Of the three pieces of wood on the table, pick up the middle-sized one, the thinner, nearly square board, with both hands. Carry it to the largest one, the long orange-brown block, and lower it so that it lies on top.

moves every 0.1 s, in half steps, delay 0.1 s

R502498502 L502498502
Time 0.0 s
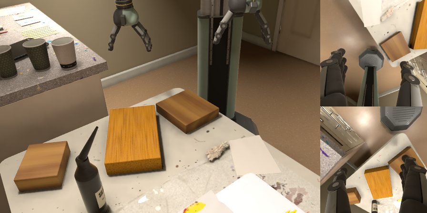C535 R465607508500600501600500494126t500425645i523574647m500574647r477574647e433503567 L557587461500600500400500506126t500576645i523426647m500426647r477426647e618499504

R508496499498504498500t500503500i500496500m500496500r500496500 L498498500501504504500t500496500i500504500m500504500r500504500
R516496496497512494500t500507500i500493500m500493500r500493500 L490500499503510508500t500493500i500507500m500507500r500507500
R525494493495520493500t500510500i500490500m500490500r500490500 L484502498506516513500t500490500i500510500m500510500r500510500
R533494489492526489500t500511500i500490500m500490500r500490500 L475504495507522519500t500489500i500510500m500510500r500510500
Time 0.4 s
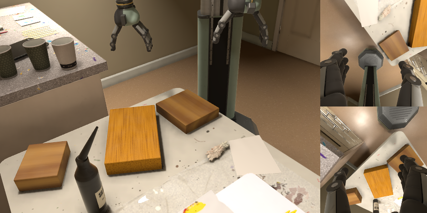C535 R468607507504600498599496486118t500431646i523566647m500566647r477566647e433504568 L554587461495600502401495513118t500569645i523433647m500433647r477433647e618501503

R539494487490530487500t500509499i500490499m500490499r500490499 L473504494507526523500t500490500i500511500m500511500r500511500
R540492484490530485500t500507499i500489499m500489499r500489499 L471504494509528523500t500492500i500511500m500511500r500511500
R539492487490530487500t500506500i500489500m500489500r500489500 L471506494509526523500t500494500i500511500m500511500r500511500
R539492487490530487500t500506500i500489500m500489500r500489500 L471506492509526523500t500494500i500511500m500511500r500511500
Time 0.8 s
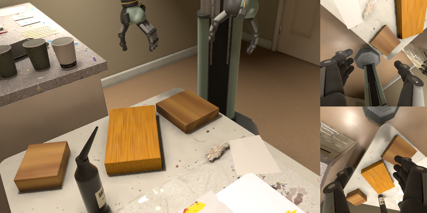C535 R475606504511599491593486467098t500440645i523555646m500555646r477555646e431507570 L548588459482598510407479529097t500560646i523445647m500445647r477445647e620504501

R539492487490530485500t500507500i500489500m500489500r500489500 L471508492507526523500t500494500i500511500m500511500r500511500
R539494487490530485500t500508500i500489500m500489500r500489500 L471508494507526523500t500493499i500511500m500511500r500511500
R539494487490530487500t500509500i500495500m500495500r500495500 L471510496509526523500t500492499i500510500m500510500r500510500
R541492486490530487500t500510500i500495500m500495500r500495500 L473512494509528523500t500491500i500505500m500505500r500505500
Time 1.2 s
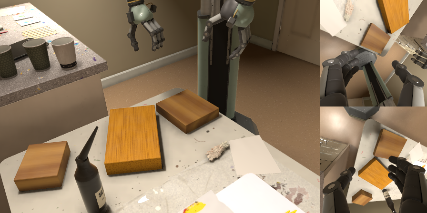C535 R483605500518596481582475448078t500446645i523542646m500542646r477542646e429511572 L541590458469592521419462545078t500553645i523457647m500457647r477457647e618509499

R540492484492530485500t500510500i500496500m500496500r500496500 L473516494509528523500t500490500i500503500m500503500r500503500
R540492484490530485500t500510500 L473516494507526523500t500489500
R539494487490530487500t500502500i500497500m500497500r500497500 L475520495507526523500t500498500i500503500m500503500r500503500
R539494489490530487500t500512498i500492499m500492499r500492499 L479524495509526523500t500489499i500509499m500509499r500509499
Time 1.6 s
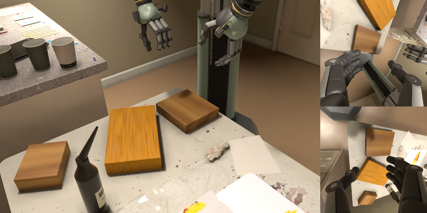C535 R492604496522593470565463433064t500457645i523538647m500538647r477538647e428512571 L534594456459584535437446557064t500543645i523461647m500461647r477461647e612516497

R537492487490528487500t500501499i500499500m500499500r500499500 L485524496509524521500t500499500i500501500m500501500r500501500
R535494489492526489500t500503499i500499500m500499500r500499500 L490524499507522519500t500497500i500500499m500500499r500500499
R529494492493520491500t500499500i500503500m500503500r500503500 L494522501504518516500i500496500m500496500r500496500
R521494493495514493500 L500518502504512512500
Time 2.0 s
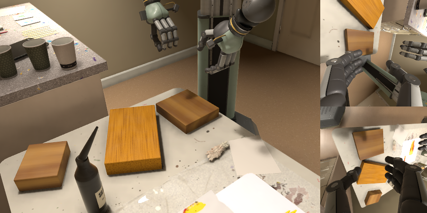C535 R500603493522589459545454424057t500461644i523536646m500536646r477536646e430511567 L531600455455575548459434563058t500540645i523464646m500464646r477464646e603529497

R514496498497508494500i500502500m500502500r500502500 L503510504503508508500
R506498501498504498500
hold
hold
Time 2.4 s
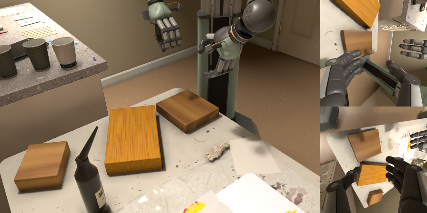C535 R501603492523587457541451423059t500460644i523537646m500537646r477537646e430511566 L530601455454573551463432563059t500539645i523463646m500463646r477463646e602532496

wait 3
R505496503 L507496505
hold
L505496505
hold
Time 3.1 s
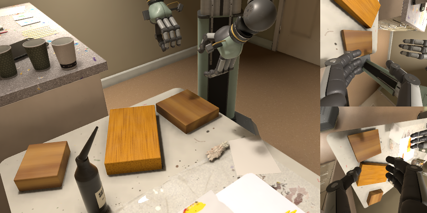C535 R502602492523587457541451423059t500460644i523537646m500537646r477537646e430510566 L531601455454573551463432563059t500539645i523463646m500463646r477463646e603531496

hold
hold
R502504502e499510496 L503504504
R502514502e500522498 L503516504e496522501
R500528502e500532498 L503528504e496536501
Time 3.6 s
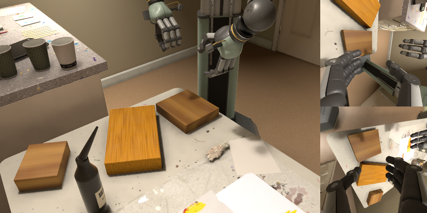C535 R502603492523587457541451423059t500460644i523537646m500537646r477537646e430511566 L531601455454573551463432563059t500539645i523463646m500463646r477463646e603531496

R500538502e502540498 L504538501e496546501
R502548502e501546494 L502548502e494554501
R502550502e501546492 L503550504e494556501
R502546502e501544494 L503546504e494552501
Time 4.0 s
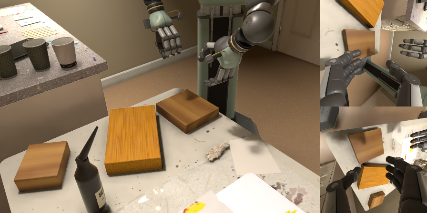C535 R501613492523587457541451423059t500460644i523537646m500537646r477537646e430522566 L531612455454573551463432563059t500539645i523463646m500463646r477463646e603542496

R503542504e501544496 L503542504e494550501
R503540504e502542498 L505540503e494548501
R502540502e502542498 L503540504e494548501
R502540502e502542498 L502540502e494548501
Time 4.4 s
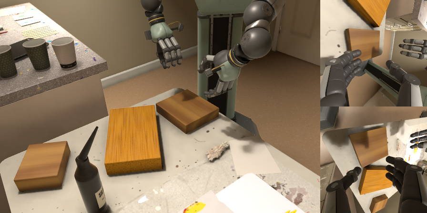C535 R501622492523587457541451423059t500460644i523537646m500537646r477537646e430529566 L531620455454573551463432563059t500539645i523463646m500463646r477463646e603549496

R502538502e502542498 L502538502e494546501
R502540502e501542496 L503540504e494548501
R502538502e502540498 L503538504e494546501
R502540502e502542498 L503540504e494548501
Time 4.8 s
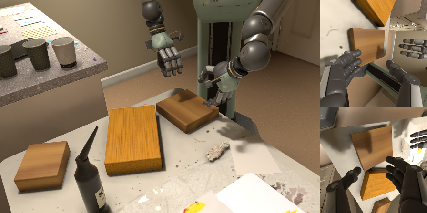C535 R502632492523587457541451423059t500460644i523537646m500537646r477537646e430540565 L531630455454573551463432563059t500539645i523463646m500463646r477463646e603561496

R502538502e500542498 L503540504e496548501
R502538502e500542498 L503538504e496546501
R502530502e500538502 L504530501e496542501
R500518502e500528502 L502518502e494532501
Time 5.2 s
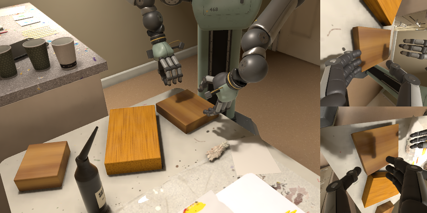C535 R502640492523587457541451423059t500460644i523537646m500537646r477537646e430547565 L531638455454573551463432563059t500539645i523463646m500463646r477463646e603568496

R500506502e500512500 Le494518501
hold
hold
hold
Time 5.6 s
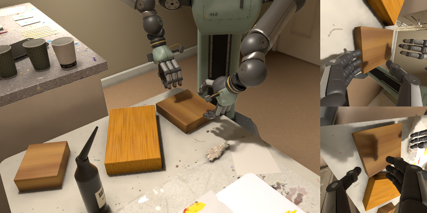C535 R501642492523587457541451423059t500460644i523537646m500537646r477537646e430551566 L531641455454573551463432563059t500539645i523463646m500463646r477463646e603571496

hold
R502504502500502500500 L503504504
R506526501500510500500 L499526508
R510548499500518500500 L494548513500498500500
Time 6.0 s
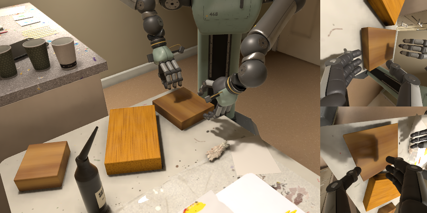C535 R502643492522587457540451422059t500460644i523537646m500537646r477537646e430551566 L531642455454573551463432563059t500539645i523463646m500463646r477463646e603571496

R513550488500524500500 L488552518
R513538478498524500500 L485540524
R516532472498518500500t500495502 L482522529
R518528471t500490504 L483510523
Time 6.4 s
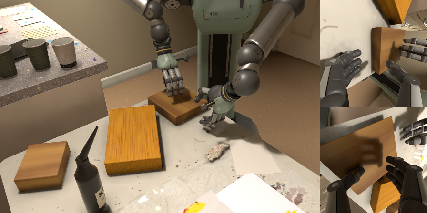C535 R504650490514588454527452416049t500471641i523537646m500537646r477537646e436547554 L528651460454573551463432563059t500539645i523463646m500463646r477463646e602576496

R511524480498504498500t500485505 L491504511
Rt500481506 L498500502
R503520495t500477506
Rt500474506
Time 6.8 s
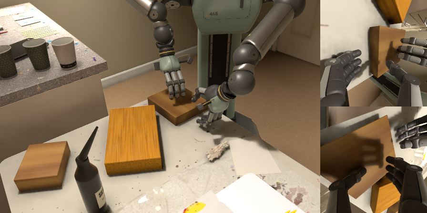C535 R505651487513588455525453415046t500474641i523537646m500537646r477537646e440545548 L526652462454573550462432563059t500539645i523463646m500463646r477463646e603576496

Rt500472505
Rt500470504
Rt500468504 L502500500
R504526497t500467503
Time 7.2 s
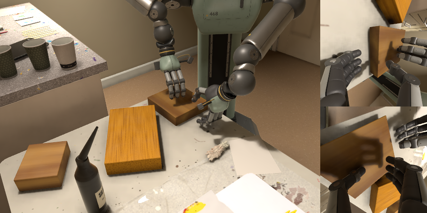C535 R505650487513588455525453415048t500471642i523537646m500537646r477537646e441544548 L526652462454573550462432563059t500539645i523463646m500463646r477463646e603576496

Rt500466503
R502512502496496499500 L500498500
R499486506496490499500t500466501 L498496502500500502500
R489470524498482498500t500468500 L497494508501500504500
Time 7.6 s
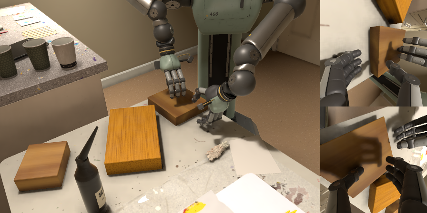C535 R506649486514588454527452416055t500465645i523537646m500537646r477537646e440544549 L526652462453573551462432563059t500539645i523463646m500463646r477463646e603576496

R478466547498474500500 L498490514499500506500
R474472558498470498500t500487498 L496490517499500506500
R473488556498470498500t500513500 L496494515499500506500
R475502552498472500500t500521500e451616585 L496500513501500506500
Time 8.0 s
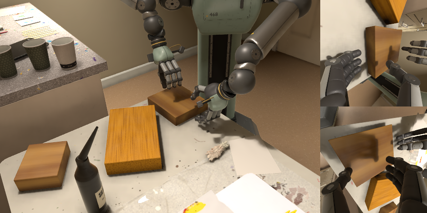C535 R500643495523587457541451423082t500438645i523537646m500537646r477537646e430551566 L525651464451571550465431563059t500539645i523463646m500463646r477463646e607574495

R480518545500472502500t500521500e463628568 L494502515501500506500
R483534539500470500500e481616553 L492502517
R493546525500476500500e496564529 L491504521501502504500
R501550508500486502500e502504498 L489506522
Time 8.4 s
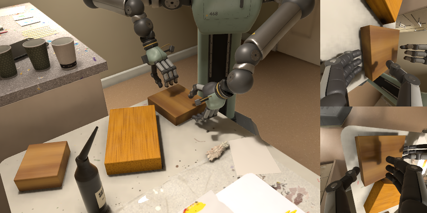C535 R496649504533587463557450435061t500459645i523537646m500537646r477537646e422580585 L522651468448569551468429563059t500539645i523463646m500463646r477463646e610575494

R511534490t500502500e505456465 L487506524500500502500
R515512480 L485500522
R517500479500500500500 L487498524
R514498484 L489500522
